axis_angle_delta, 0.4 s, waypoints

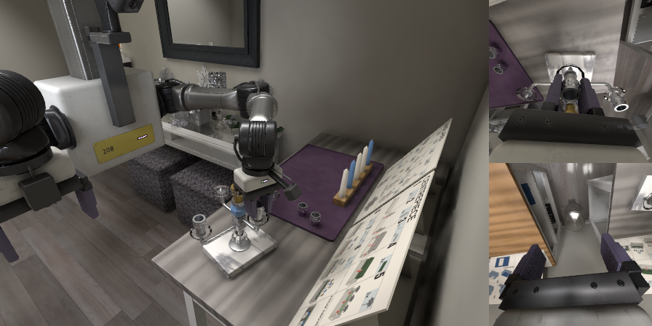R 500 -340 332, 0 0 -100, 0 100 0, 94. L 613 10 197, 0 0 -100, -40 -92 0, 29. Base. Camera 905 -400 593, -55 68 -48, 79 62 -2

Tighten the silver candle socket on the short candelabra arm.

right position: 0.0 0.0 0.0
left position: 0.0 0.1 0.0; rotation: 0.00 0.00 -1.00 51.0; gripper: 0.0
base: 0.0 0.0 0.0
